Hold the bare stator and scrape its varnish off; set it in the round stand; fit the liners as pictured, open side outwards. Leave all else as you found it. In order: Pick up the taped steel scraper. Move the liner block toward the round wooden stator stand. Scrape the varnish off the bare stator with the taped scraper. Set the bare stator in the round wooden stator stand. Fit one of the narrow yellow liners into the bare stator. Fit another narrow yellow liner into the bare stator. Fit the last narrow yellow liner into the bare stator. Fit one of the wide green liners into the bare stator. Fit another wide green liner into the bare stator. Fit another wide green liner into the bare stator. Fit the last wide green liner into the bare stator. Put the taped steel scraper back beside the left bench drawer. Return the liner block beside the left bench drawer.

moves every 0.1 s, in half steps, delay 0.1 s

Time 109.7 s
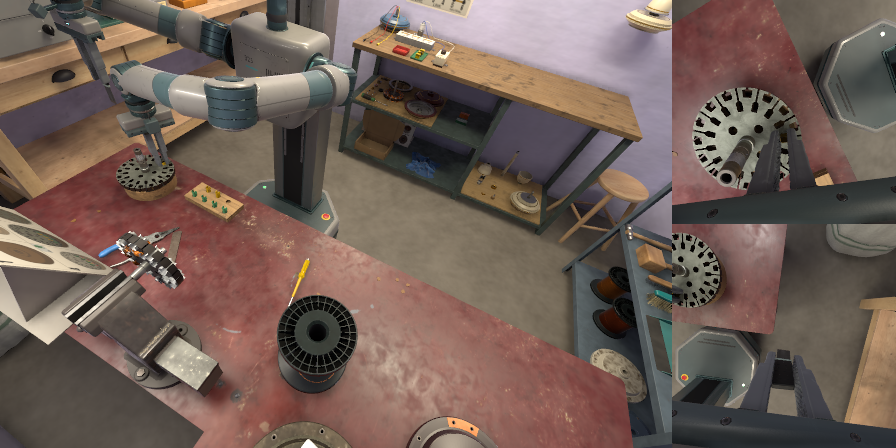C549 R332632490500600501411500546025e305595563 L383670446500600500572500570011e457588406

hold
hold
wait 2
L504500499500500500510
L504500499500500500506
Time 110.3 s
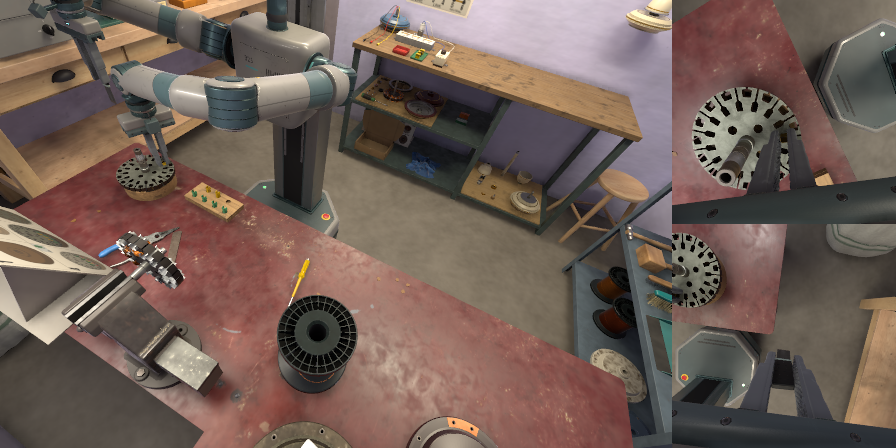C549 R332632490500600501411500546025e305595563 L383670445500600500572500570013e457588406

hold
L502498500
L501494502
L501484502
L506472499
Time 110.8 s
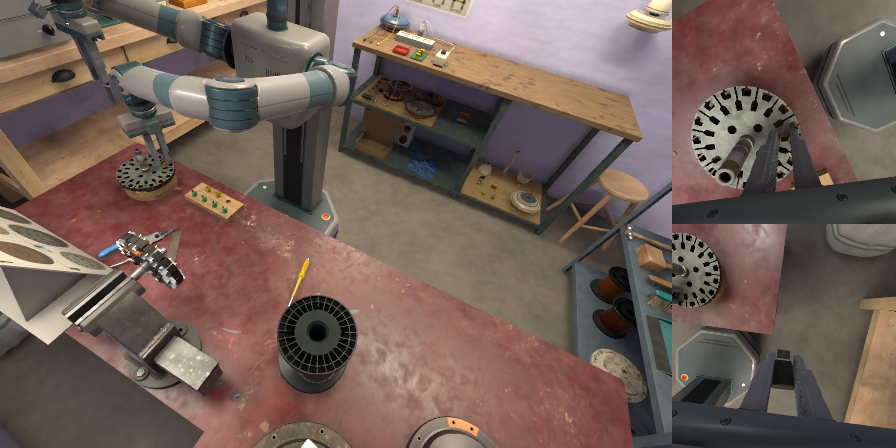C549 R332632490500600501411500546025e305595563 L383670445501600500572500570017e457589406

L520464492500496502500
L541464483500492502500
L573472470500486500500e567474466
L602484458502482500503e592476456
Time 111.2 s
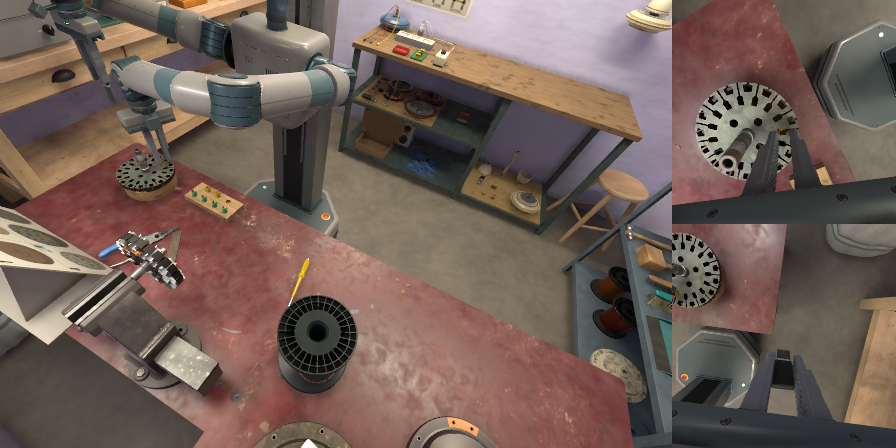C549 R332632490500600501411500546025e305595563 L385666444500600500570500571017e460586405

L623494449502478500500e613484448
L632498445502476500500
L636498443500474500500
L634500445500474498500
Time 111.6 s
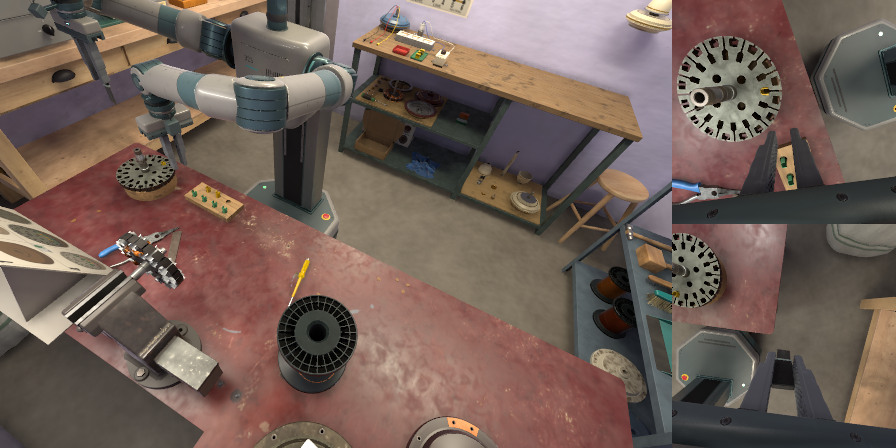C549 R332632490500600500411500546025e305595563 L402664437499600500562501578020e476582397

L625502449500476498500
L609508456500478498500
L584518466500484498500e580508484
L556528478
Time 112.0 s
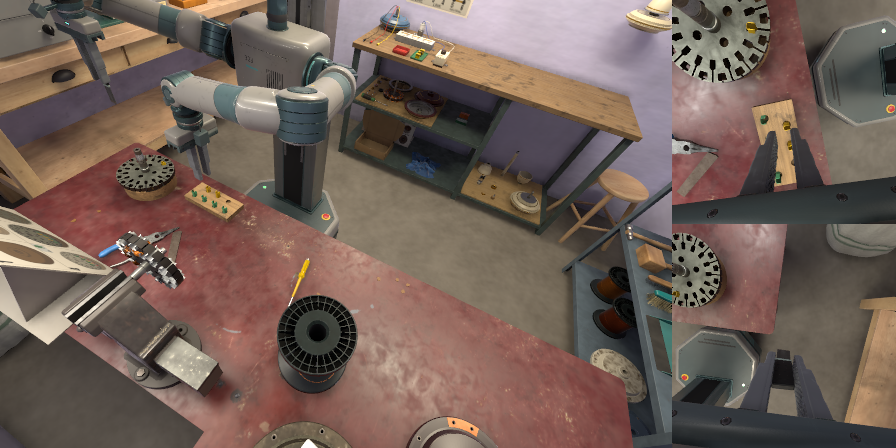C549 R332631490500600500411500546025e305595564 L422665429499600500551500586020e497582391

L533536489500494498500
L517534496
L509526498
hold
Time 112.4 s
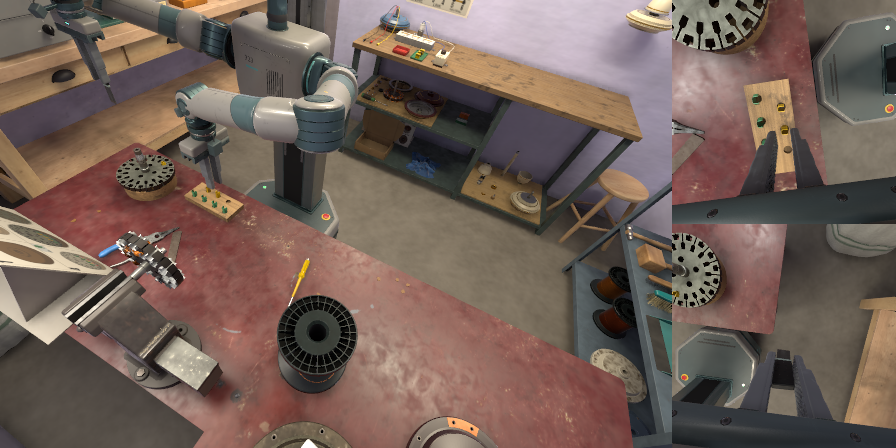C549 R332632490500600501411500546025e305595564 L429670426500600500547500588020e504585389

hold
hold
hold
L501504502
L501512502
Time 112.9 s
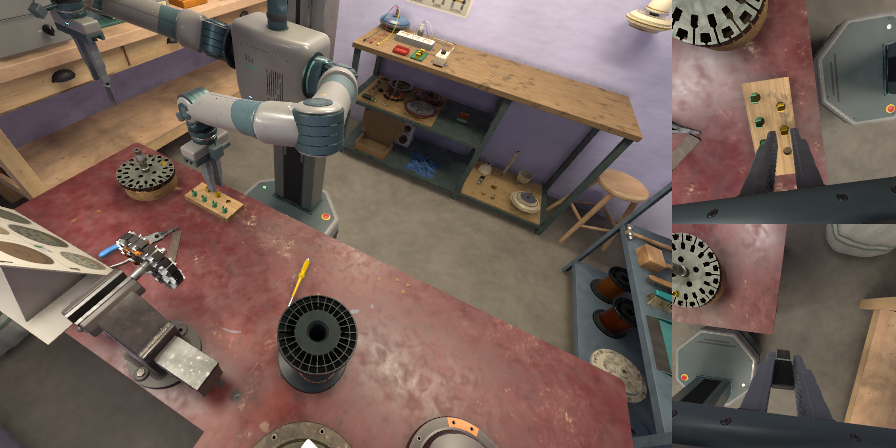C549 R332632490500600501411500546025e305595564 L429672425500600500547500588020e504586389

L500522502
L500528502
L500528502
L501526502
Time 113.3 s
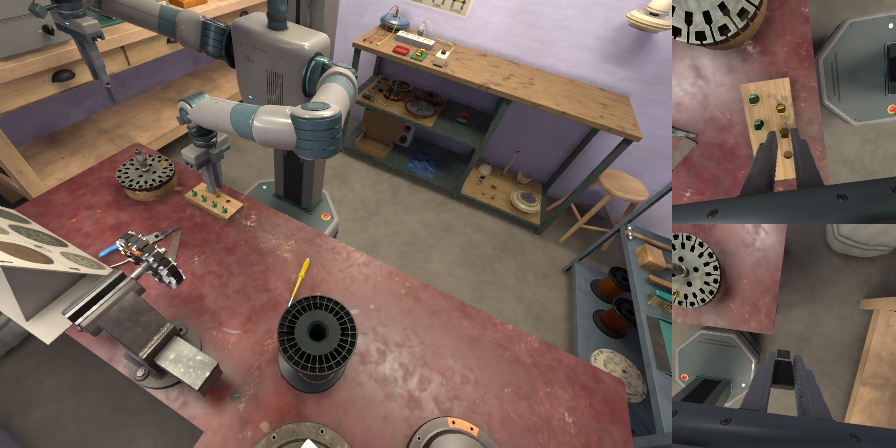C549 R332632490500600501411500546025e305595564 L429675426500600500547500588020e503588389

hold
hold
hold
hold
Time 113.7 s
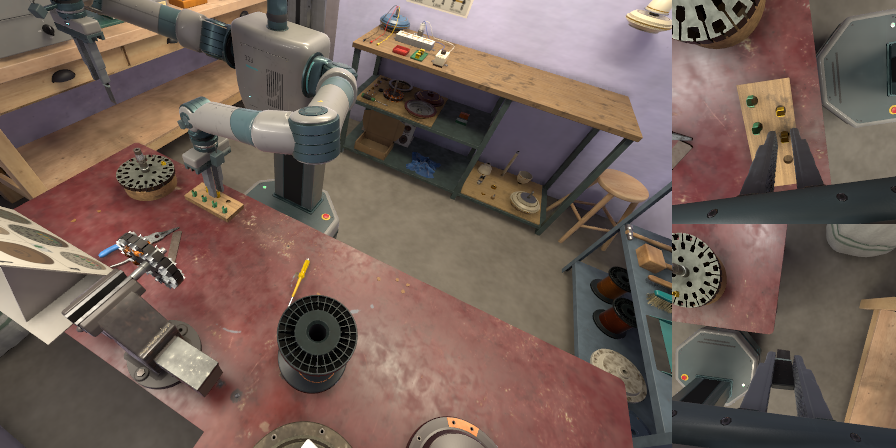C549 R332632490500600501411500546025e305595564 L429678426500600500547500588020e502590388

L502500500500502500489
hold
hold
hold
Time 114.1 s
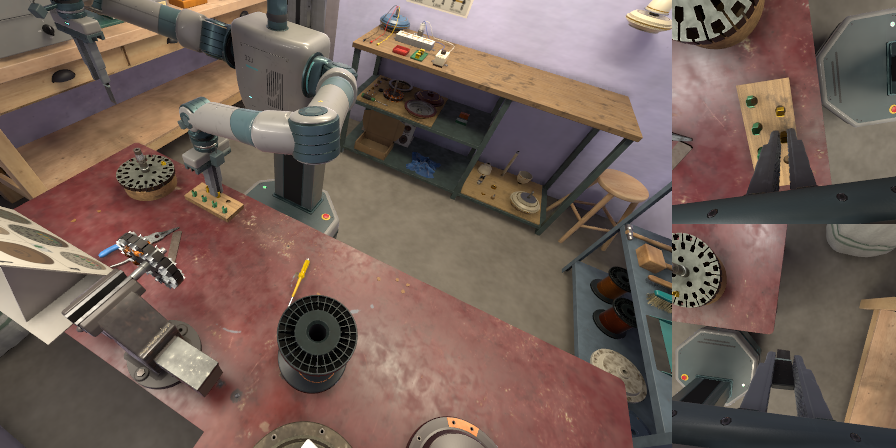C549 R332632490500600501411500546025e305595564 L429678426500600500548500588011e502590388

L502496500
L502486500
L502470500
L501444502
L497424503
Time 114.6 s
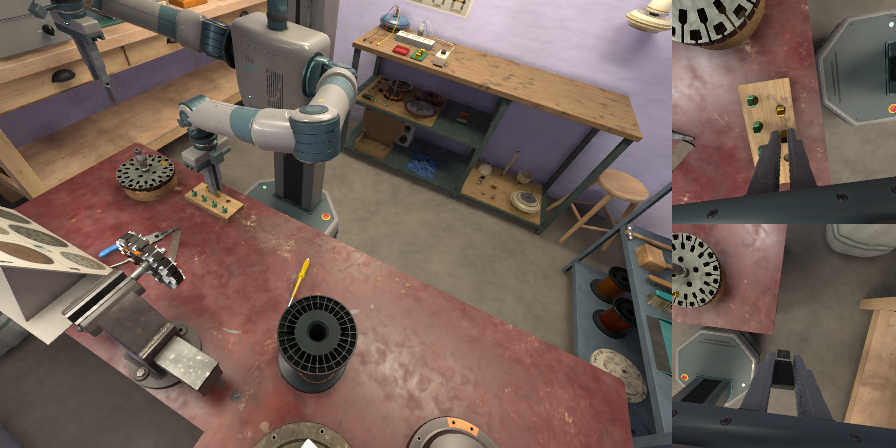C549 R332632490500600501411500546025e305595564 L429676426500600500548500588011e502589388

L481414512500498502500e486446517
L458420521e460446521
L426442536500496500500
L396466548500494500500
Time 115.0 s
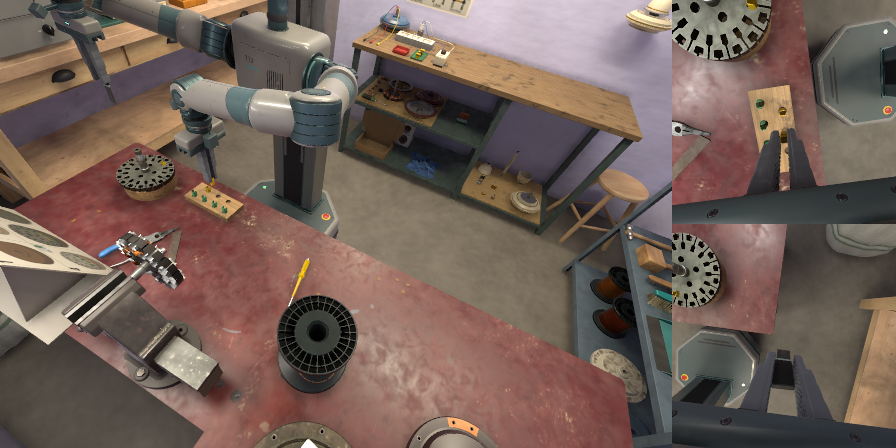C549 R332631490500600501411500546025e305595564 L425663428500600500547500588011e501582390

L378486556500494500500
L369494560500492500500
L367498561
L368498564500492502500e363504560
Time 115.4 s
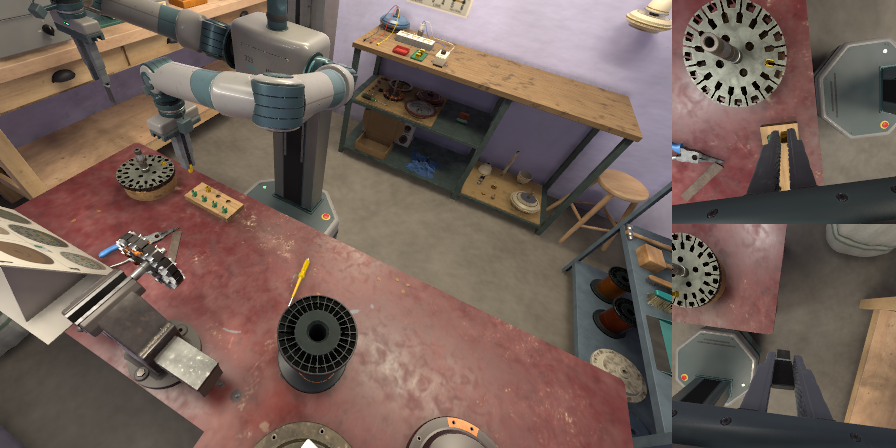C549 R332632490500600501411500546025e305595564 L406661436501600500544499590011e483579396

L373498561500494502500e374504563
L384500555500494502500
L408504542500496502500
L434512530499496504500
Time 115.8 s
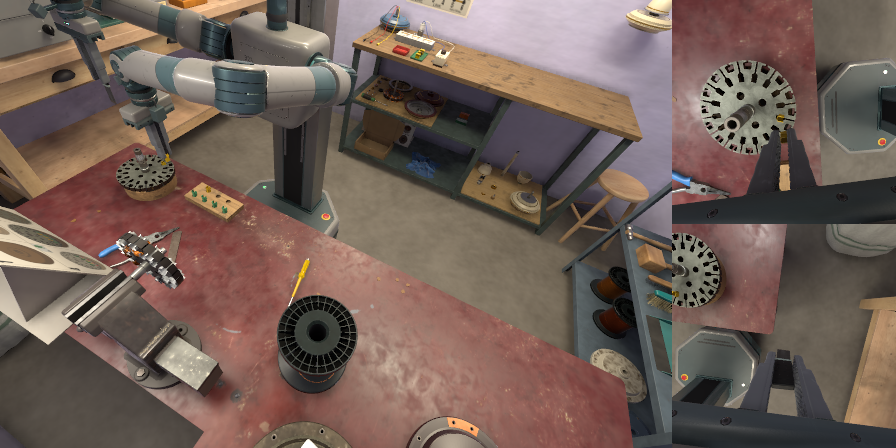C549 R332632490500600501411500546025e305595563 L386661445501600500541499591011e462579405

L461518518
L479524510
L493520504
hold
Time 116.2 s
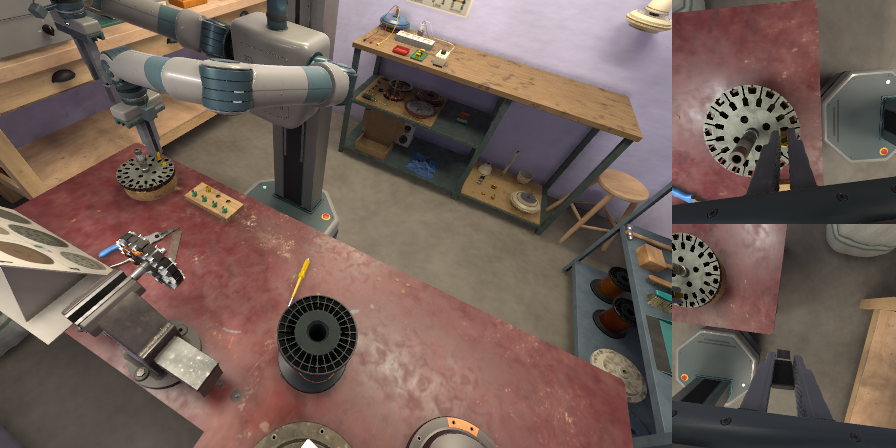C549 R332632490500600501411500546025e305595563 L379664448500600500539500592011e454582410

hold
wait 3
L503498503
L503500505
L503504505
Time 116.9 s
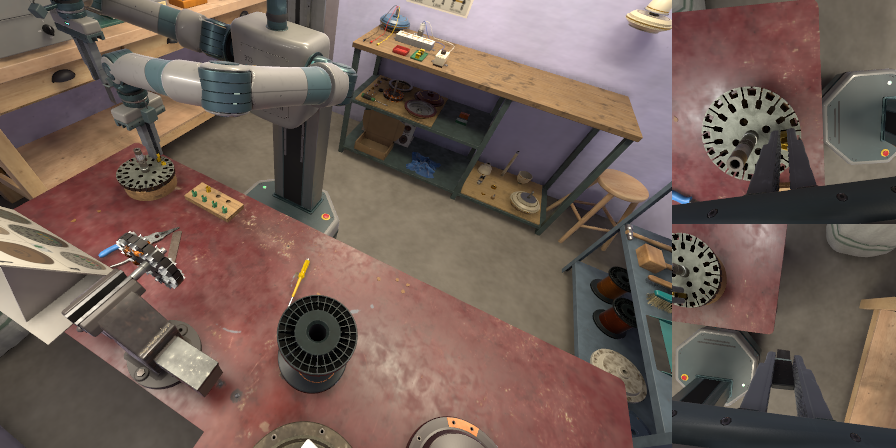C549 R332632490500600501411500546025e305595563 L379665448500600500539500592011e454583410

L503508505
L501512502
L502514500
L502514500
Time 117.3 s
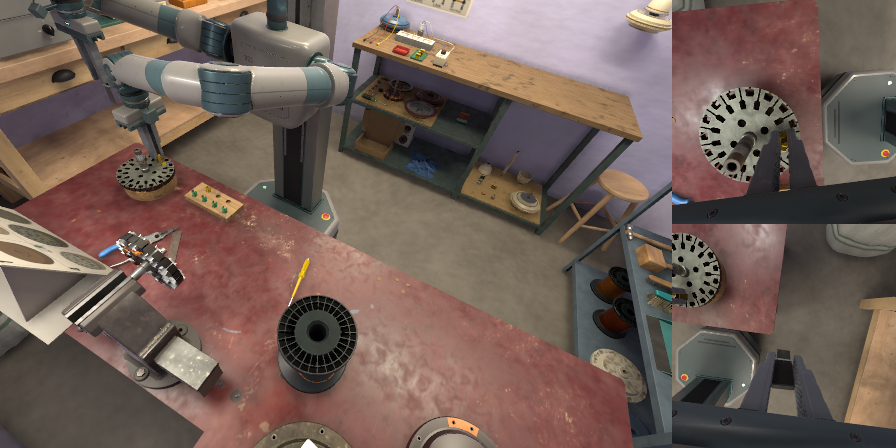C549 R332632490500600501411500546025e305595563 L379666449500600500540500592011e453583410

L504514501
L503514503
L504514501
L502510500
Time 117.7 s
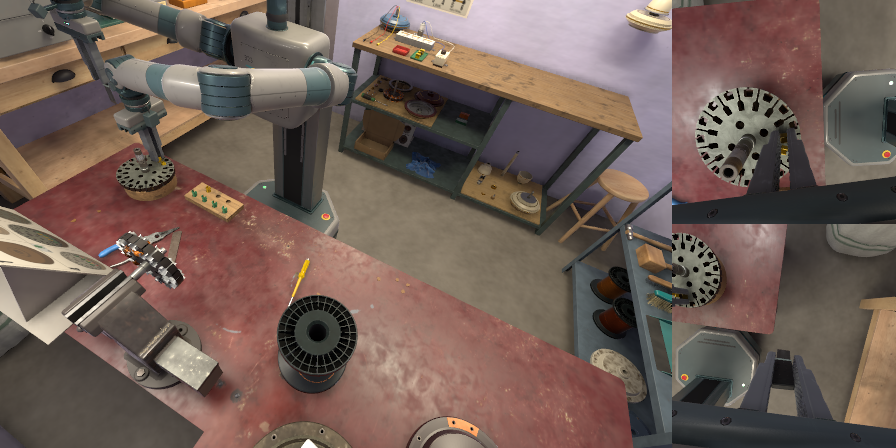C549 R332632490500600501411500546025e305595563 L379669448500600500539500592011e453585410

L502506500
hold
hold
hold
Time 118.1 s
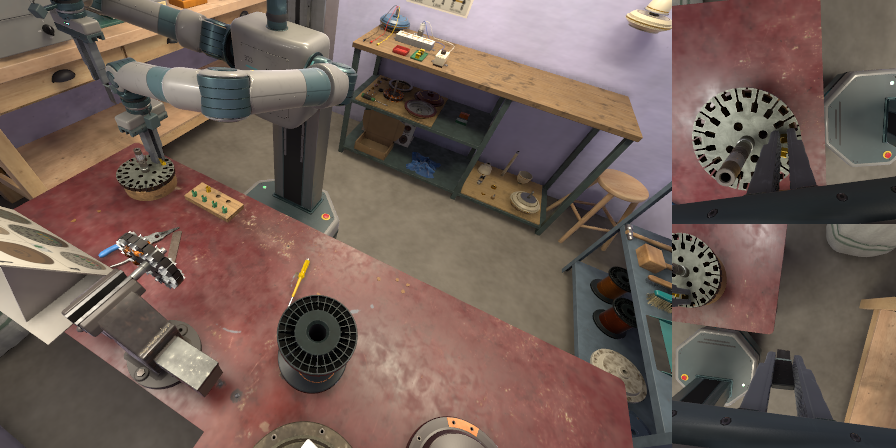C549 R332632490500600501411500546025e305595563 L379670449500600500539500592011e453586409

L502498500500500500506
hold
hold
hold
L504496501
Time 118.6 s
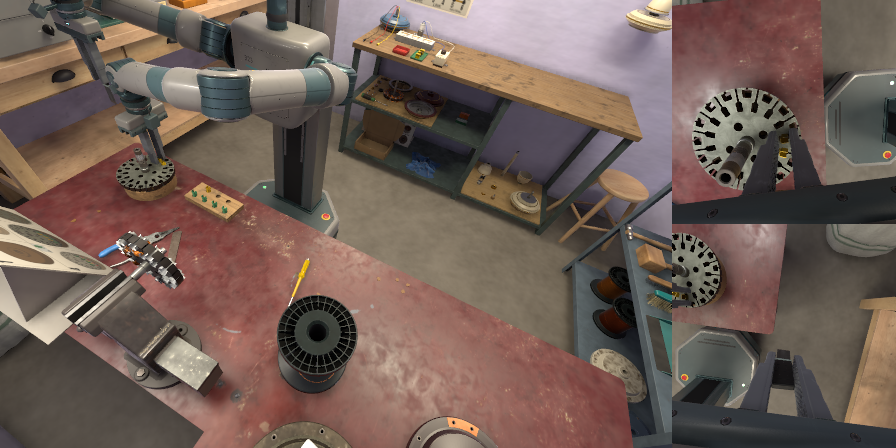C549 R332632490500600501411500546025e305595563 L379670448500600500539500592017e453586410

L504486501
L506474499
L518464494
L536462488500502500500
L566472474500504500500
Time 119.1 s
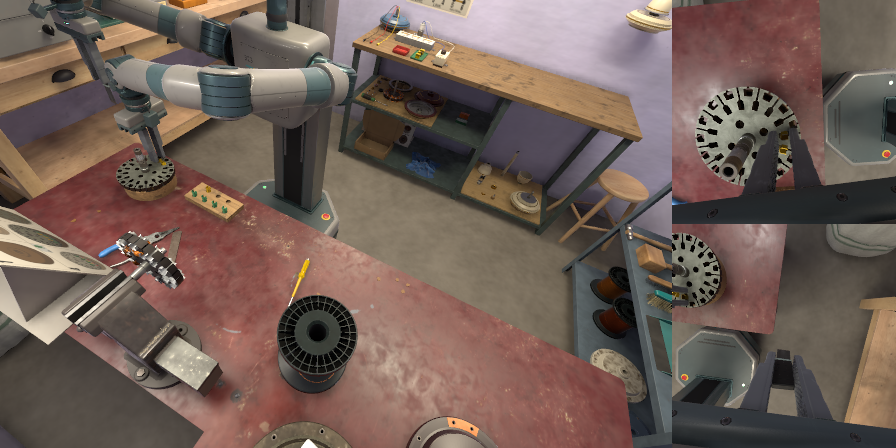C549 R332632490500600501411500546025e305595563 L379668448500600500540500592017e454584409

L592484460500506500503
L612494450500506500500
L623498447500508500500e612492444
L628498446500508498500e617492447
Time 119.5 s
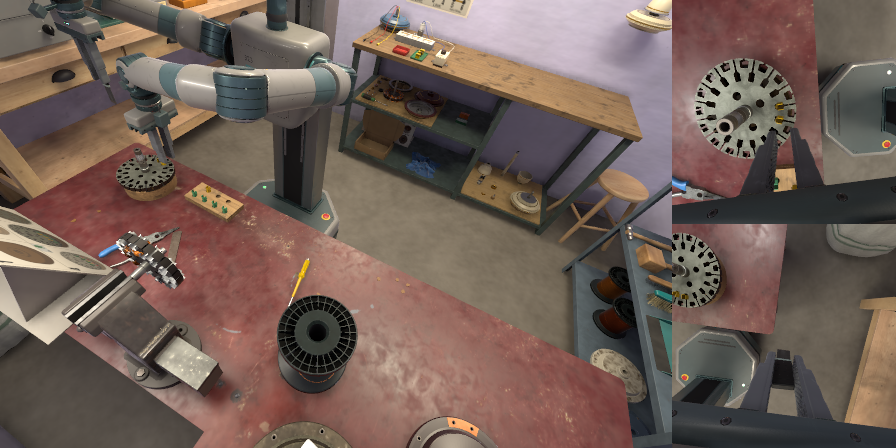C549 R332632490500600500411500546025e305595563 L391664443499600500542501591020e465581403

L627498448500508498500
L616502453500506498500
L600508460500506498500
L573520470
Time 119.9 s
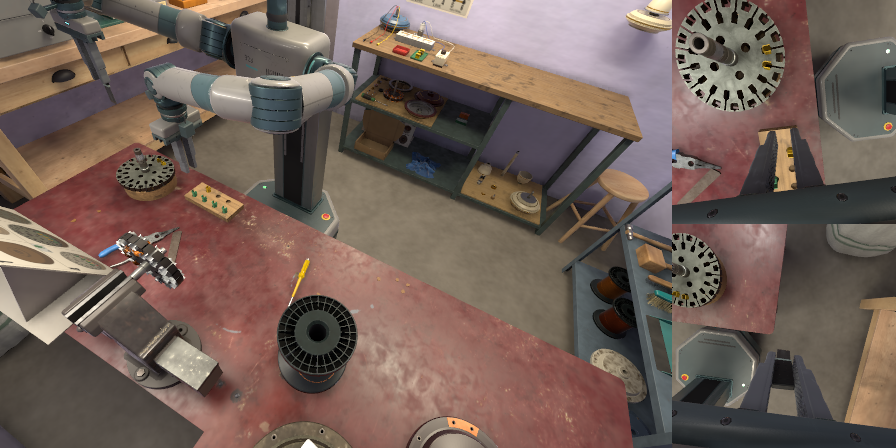C549 R332631490500600500411500546025e305595564 L410664435499600500546501589020e484580395

L550530481
L527534490
L515534495
L508522500
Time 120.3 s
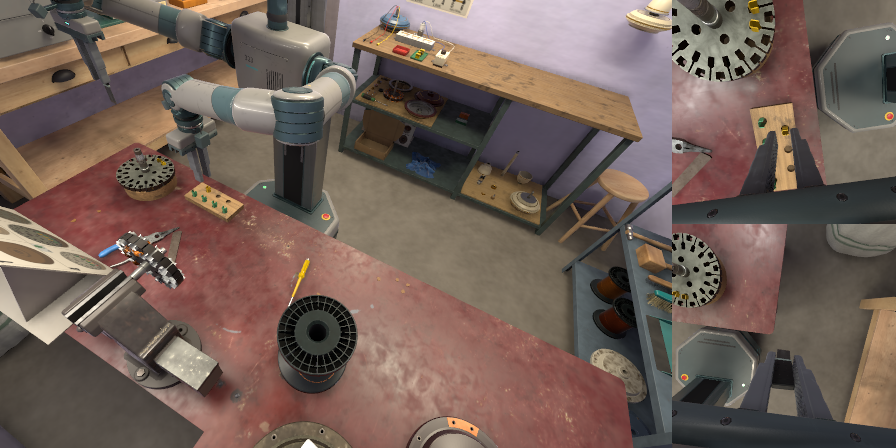C549 R332632490500600501411500546025e305595564 L420668430500600500547500588020e493583391

hold
hold
L502500500
hold
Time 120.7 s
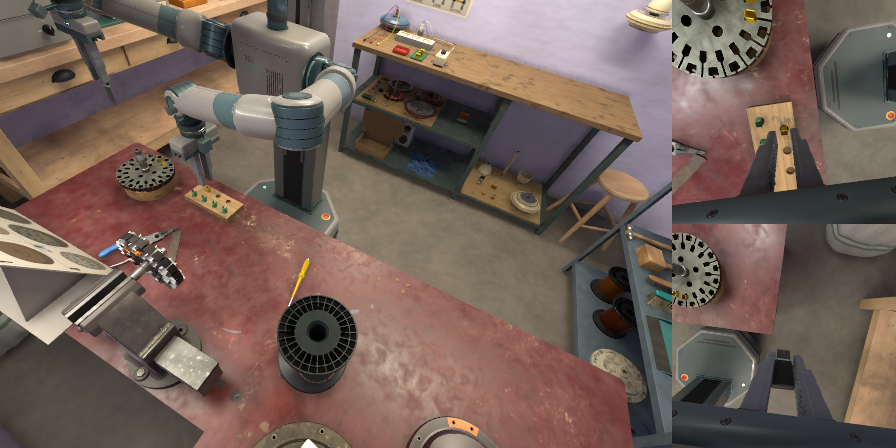C549 R332632490500600501411500546025e305595564 L420671430500600500547500588020e493585391

hold
L502506500
L502514500
L502522500
L502528500
L502528500
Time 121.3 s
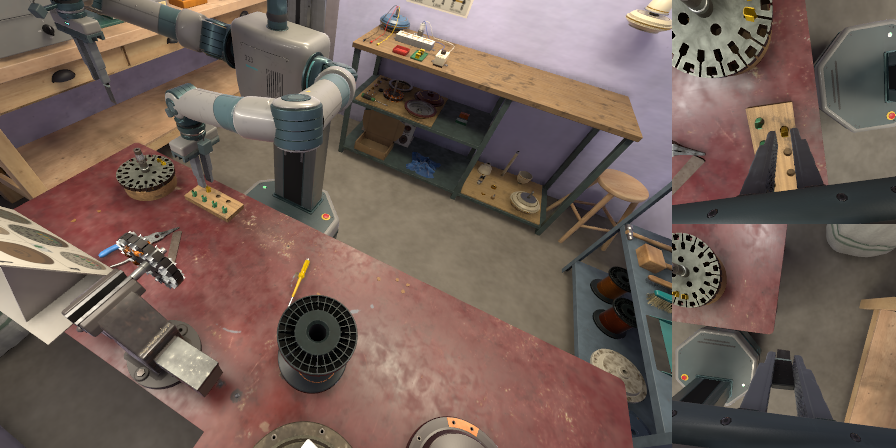C549 R332632490500600501411500546025e305595564 L420673430500600500547500588020e493586391

L502524500e494512499
L502516500
hold
hold
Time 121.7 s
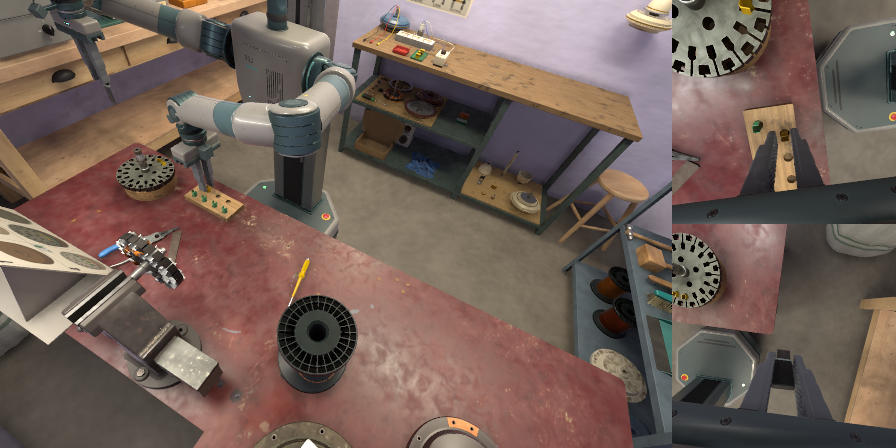C549 R332632490500600501411500546025e305595564 L420677430500600500547500588020e492589390

hold
hold
L501498502500502500489
hold
hold
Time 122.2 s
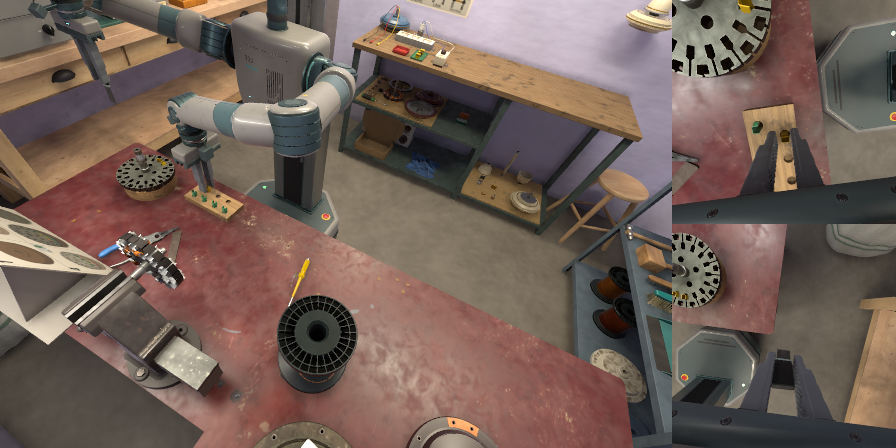C549 R332632490500600501411500546025e305595564 L420678430500600500547500588010e492589390

hold
L502492500
L502480500
L502460500
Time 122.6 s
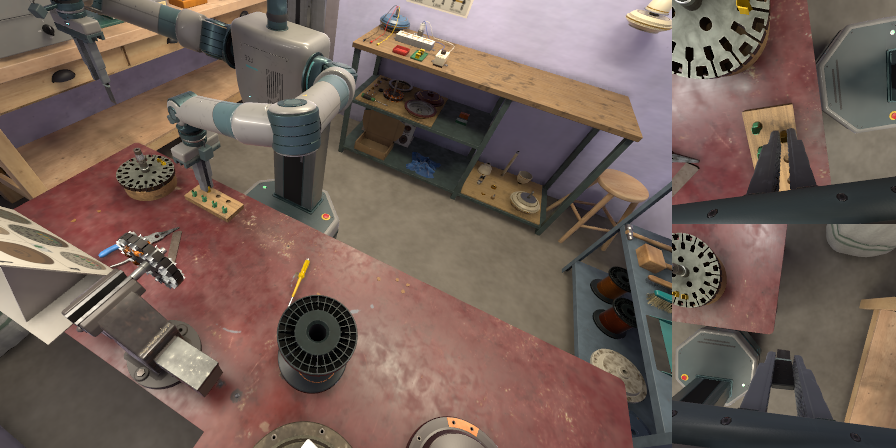C549 R332632490500600501411500546025e305595564 L420678430500600500548500588011e492589390

L502438500
L493422504500496500500
L477416511500492500500
L449428523500484500500
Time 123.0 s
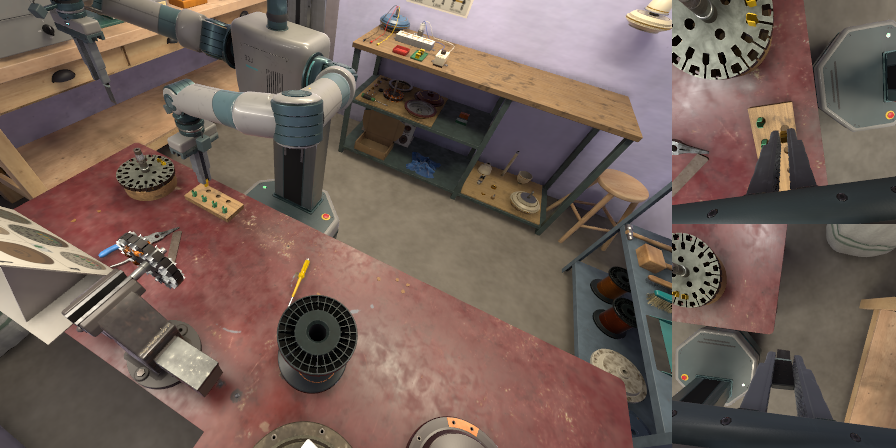C549 R332632490500600501411500546025e305595564 L419668430500600500547500588011e493584391

L420452535500476500500e420466535
L395474545500468500500
L379488552500462500500
L372494554500460502500
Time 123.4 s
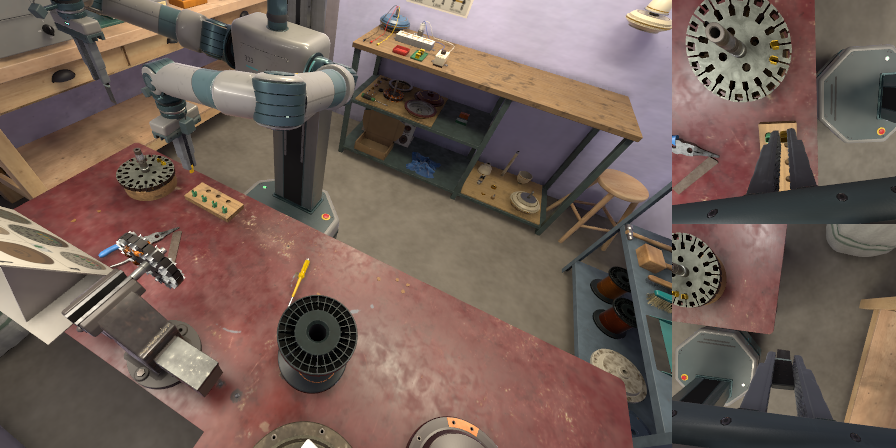C549 R332632490500600501411500546025e305595564 L407661435501600500535500594011e483578396

L370496556500460502500
L375498553500462502500
L384498549500466502500
L402502541500470502500
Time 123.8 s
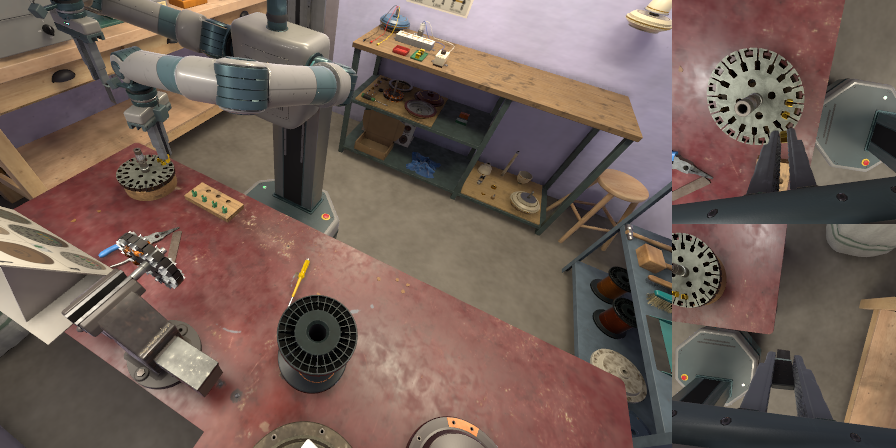C549 R332632490500600501411500546025e305595563 L386661444501600500514499599011e463578405

L427508532500478502500
L454516520499484504500
L475524511
L488522506
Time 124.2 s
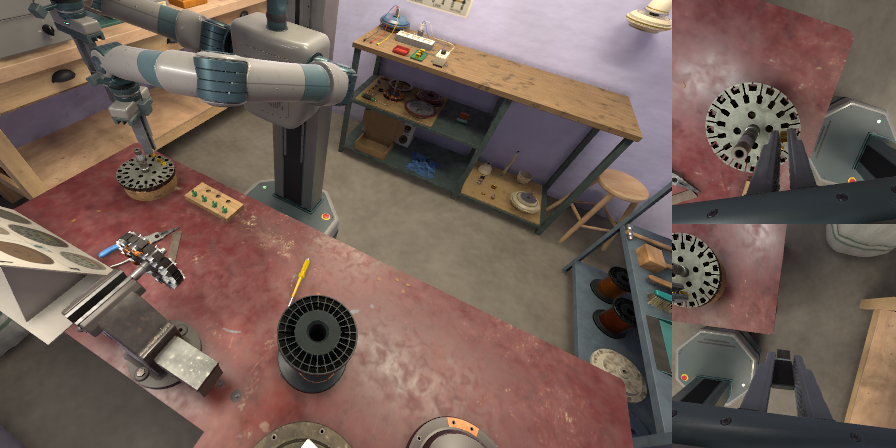C549 R332632490500600501411500546025e305595563 L375662449501600500502500600011e451579413

L497516503
hold
hold
hold
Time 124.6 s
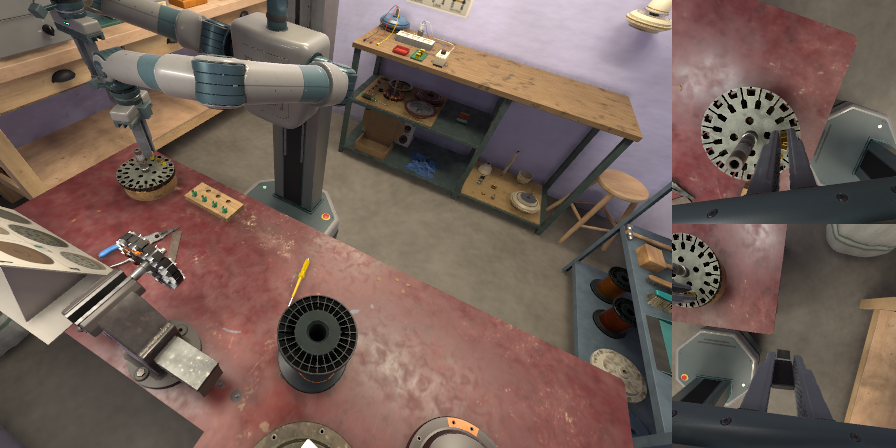C549 R332632490500600501411500546025e305595563 L373665449500600500501500600011e450581414

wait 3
L502502500
L501506502
L503512503
L503514503
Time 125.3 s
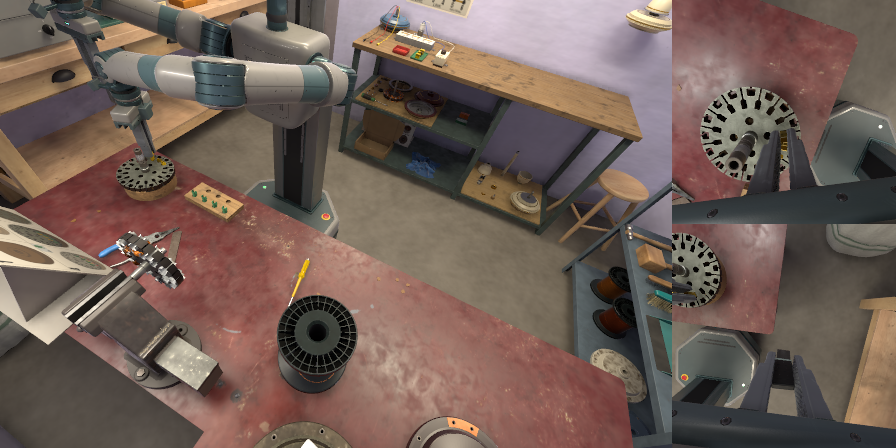C549 R332632490500600501411500546025e305595563 L373666449500600500501500600011e450582414

L504514501
L502514500
L502514500e493506503
L502514500
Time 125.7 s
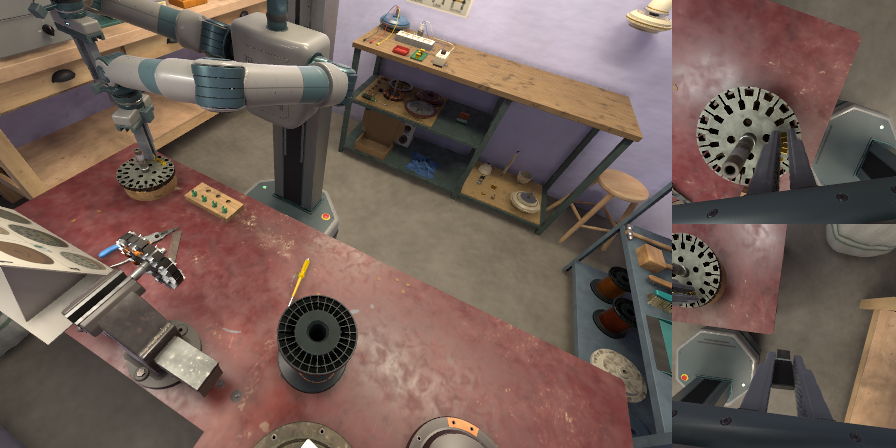C549 R332632490500600501411500546025e305595563 L374668449500600500501500600011e449583413

L502512500
hold
hold
hold
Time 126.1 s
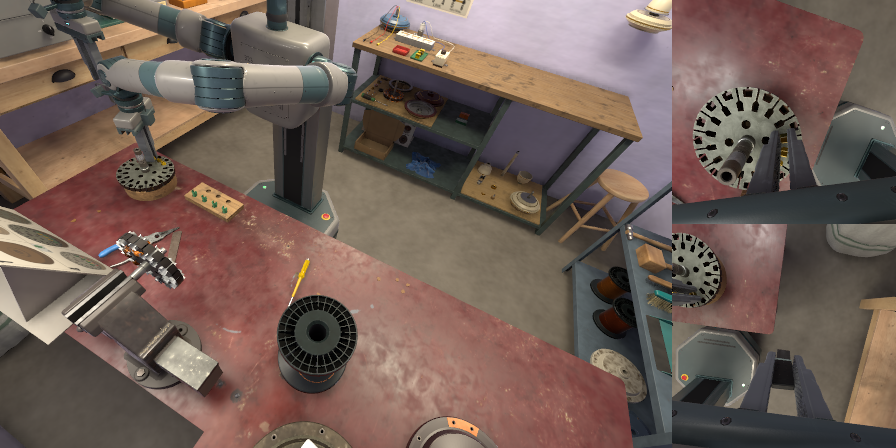C549 R332632490500600501411500546025e305595563 L373670449500600500501500600011e449583413

hold
L504498501500500500506
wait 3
L502496500
L502486500
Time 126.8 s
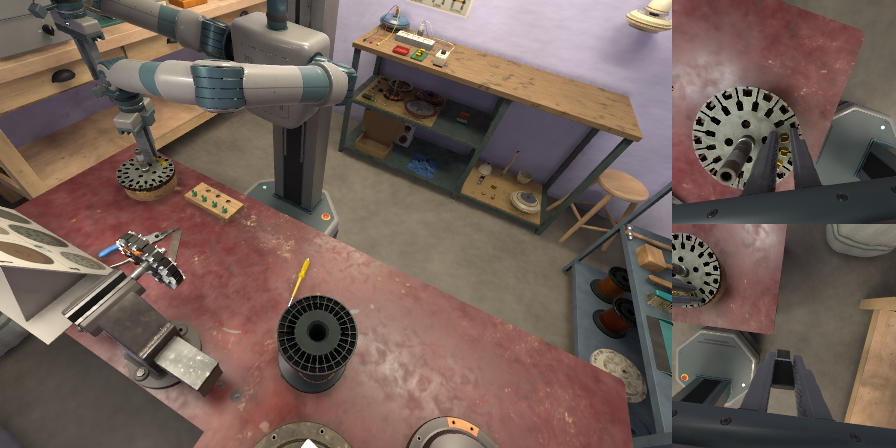C549 R332632490500600501411500546025e305595563 L374670449500600500501500600017e449583413

L505472503
L519464508
L536462513
L560472514500502500500
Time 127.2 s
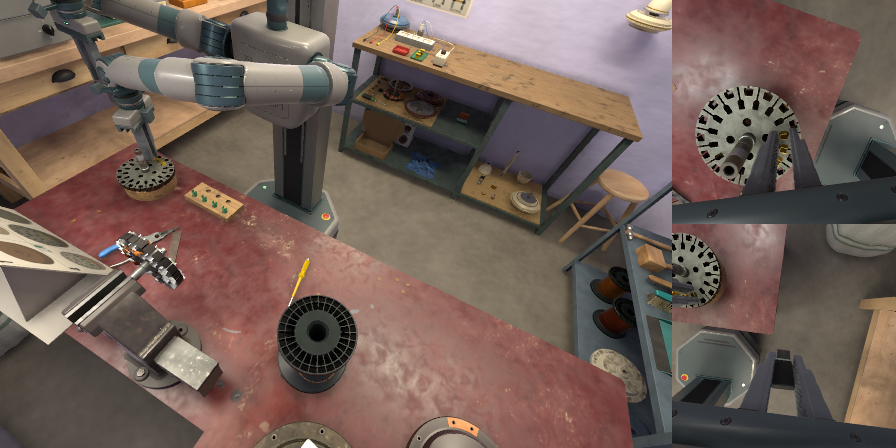C549 R332632490500600501411500546025e305595563 L374667449500600500501500600017e450582413

L581484505500506500500
L603494481500514500500
L616498453500520500500
L621498430500526498500
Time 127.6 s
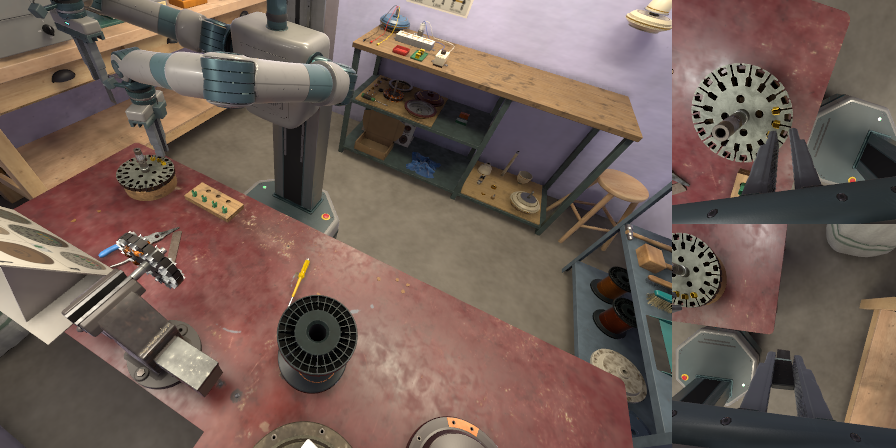C549 R332632490500600500411500546025e305595563 L385664450499600500504500600017e457578409

L622498418500528498500
L617498412500528498500e624506443
L615498410500528498503e627506449
L613498411500528498500
